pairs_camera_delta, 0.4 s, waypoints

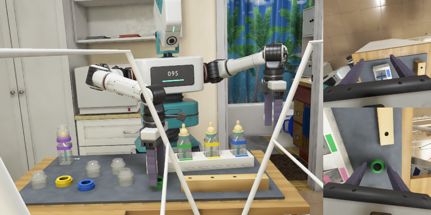R -13 218 952, 5 98 18, -30 19 -94, 72. L 399 66 1091, 5 98 18, -4 19 -98, 90. Base. Camera 1285, -5 -98 -18

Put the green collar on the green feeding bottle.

R: position x=+1 y=+14 z=+2 rotation rx=+0.0 ry=-0.2 rz=+0.1 grip=-23 | L: position x=+0 y=+0 z=+0 rotation rx=+0.0 ry=-0.9 rz=+0.0 | base forward=+0 left=+0 turn_left=+0.0
